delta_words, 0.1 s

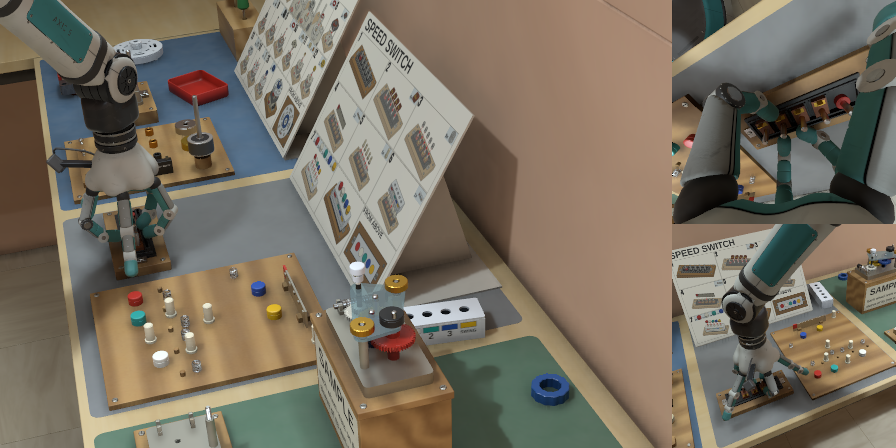R -351 813 1405, 0 100 0, 89 0 45, 31, tips 0 -23 132, 112 -36 130, 13 19 133, -14 19 133, -110 -35 132. Camera 1642, -3 50 87, 100 6 0

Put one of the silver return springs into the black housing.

R up 6 open 1t500500500i500500500m500500500r500500500l496499496
